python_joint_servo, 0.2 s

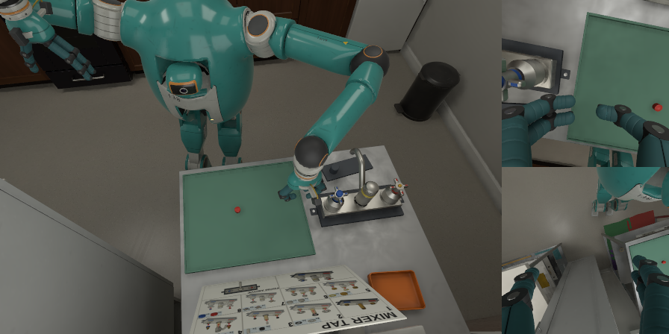R joints 121 87 -65 117 132 -110 -23, 289 -247 389, 0 0 -100, 0 100 0, 126, tips 0 -75 146, 12 74 147, -12 74 147. L joints 73 86 -65 102 -85 85 -34, 434 396 114, -1 3 -100, 39 -92 -4, 25, tips 0 22 129, 12 -20 130, -12 -20 130. Torso joints 484. Base. Camera 795 306 877, -50 -7 -86, -13 99 -1
right.servo_j([2.107, 1.511, -1.138, 2.040, 2.301, -1.919, -0.408])
right.gripper.move(0.126)
right.move_thumb(0.000, -0.075, 0.146)
right.move_index(0.012, 0.074, 0.147)
right.move_middle(-0.012, 0.074, 0.147)
left.servo_j([1.269, 1.500, -1.139, 1.782, -1.492, 1.488, -0.590])
left.gripper.move(0.025)
left.move_thumb(0.000, 0.022, 0.129)
left.move_index(0.012, -0.020, 0.130)
left.move_middle(-0.012, -0.020, 0.130)
torso.move(0.484)
base.move(0.000, 0.000, 0.000)

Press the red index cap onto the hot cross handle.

left.servo_j([1.276, 1.393, -1.148, 1.813, -1.540, 1.484, -0.460])
left.move_middle(-0.012, -0.021, 0.130)
